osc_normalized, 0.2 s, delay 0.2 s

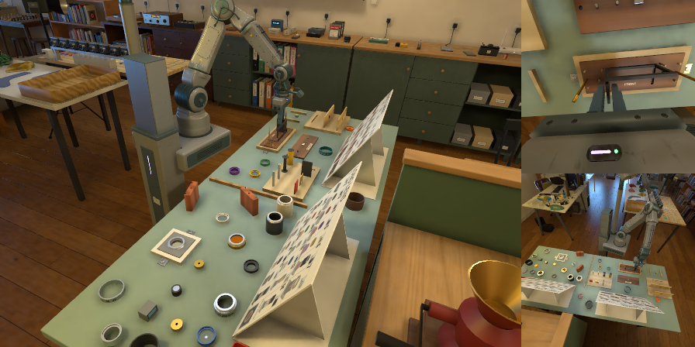R 315 -309 74, 0 -1 -100, -98 -20 0, 13. Base. Camera -871 -1046 680, 68 49 -54, 59 -81 2

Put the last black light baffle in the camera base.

[-0.067, -0.081, 0.131, 0.000, 0.000, 0.000, 0.76, 0.000, 0.000, 0.000]
